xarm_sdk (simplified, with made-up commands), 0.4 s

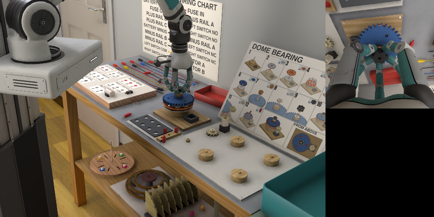R 366 449 107, 0 0 -100, 13 99 0, 29, tips 0 -23 147, 22 -7 147, 13 19 146, -13 16 146, -21 -6 145. Base. Camera 686 -938 682, -24 87 -42, 96 27 0
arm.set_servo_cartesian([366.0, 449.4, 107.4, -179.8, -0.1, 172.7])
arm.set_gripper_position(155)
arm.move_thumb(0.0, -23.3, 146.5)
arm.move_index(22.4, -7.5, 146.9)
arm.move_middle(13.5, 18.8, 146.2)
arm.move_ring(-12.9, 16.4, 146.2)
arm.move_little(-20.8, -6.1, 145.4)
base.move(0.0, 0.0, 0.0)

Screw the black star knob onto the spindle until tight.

arm.set_servo_cartesian([366.4, 449.6, 108.3, -180.1, -0.1, 123.5])
arm.set_gripper_position(77)
arm.move_thumb(0.0, -7.6, 138.6)
arm.move_index(0.2, 1.1, 134.6)
arm.move_middle(1.5, 0.9, 134.2)
arm.move_ring(0.9, 0.0, 134.3)
arm.move_little(-1.9, -4.7, 135.4)
